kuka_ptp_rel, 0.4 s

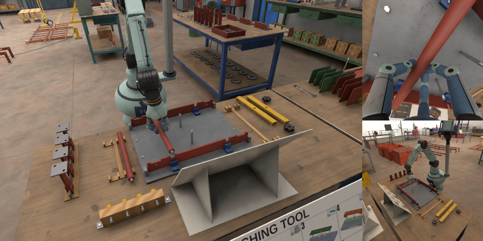R joints 5 22 112 11 41 -104, 430 -7 87, -3 12 -99, -1 99 12, 14, tips 0 -24 147, 6 9 141, -6 9 141. Torso joints 279. Base. Camera 1174 -179 676, -77 27 -58, 36 93 -4

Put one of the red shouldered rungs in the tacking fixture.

PTP_REL {A1 -0.23, A2 1.16, A3 -0.14, A4 -0.41, A5 -0.80, A6 0.47}
GRIP(0.0)
